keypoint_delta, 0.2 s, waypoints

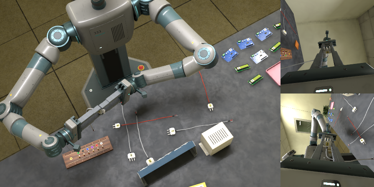R -315 1489 661, 65 26 71, -18 96 -19, 35. L -295 1496 677, -65 -27 -71, 19 -96 20, 35. Base. Camera 2573, -7 89 45, 100 8 0

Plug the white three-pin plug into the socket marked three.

R500500500494534493506467506 L499501499504482505497515498 B500500500
